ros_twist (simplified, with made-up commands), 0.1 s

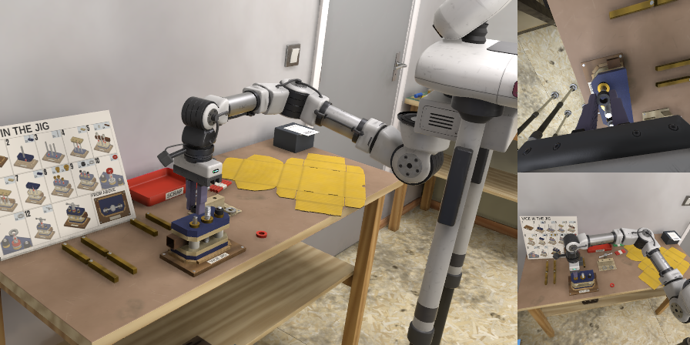R 637 372 966, 0 0 -100, 98 -17 0, 20. Base. Camera -56 1377 1547, 44 -82 -37, -86 -50 9

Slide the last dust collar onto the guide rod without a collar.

twist: {linear: {x: 0.000, y: -0.001, z: -0.006}, angular: {x: 0.00, y: 0.00, z: 0.00}}
gripper: {position: 0.000}
cmd_vel: {linear: {x: 0.000, y: 0.000}, angular: {z: 0.00}}
